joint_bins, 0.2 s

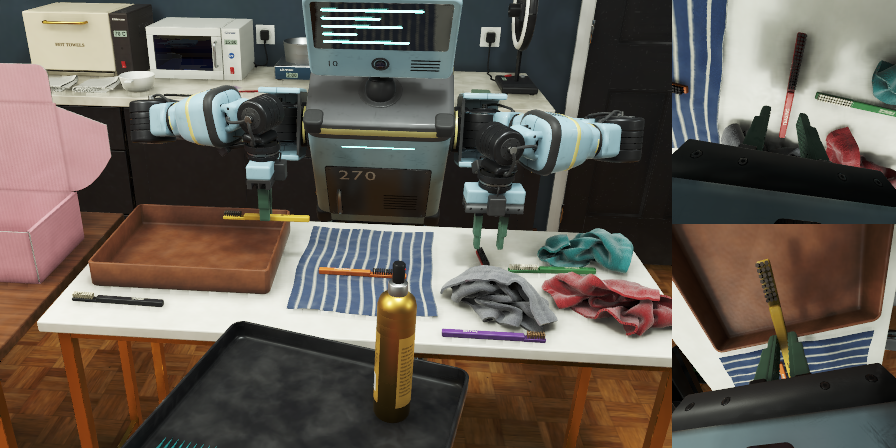R joints 141 51 -84 118 106 -100 -21, 451 -219 915, 1 1 -100, -100 0 -1, 12. L joints 141 53 -92 118 103 -95 68, 461 236 877, 0 0 -100, -5 100 0, 35. Torso joints 260. Base. Camera 1674 38 1477, -90 -8 -43, -9 100 1

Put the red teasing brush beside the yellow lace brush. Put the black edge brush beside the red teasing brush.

128 128 128 128 128 128 128 22 128 132 128 129 128 127 135 81 128 128 128 128
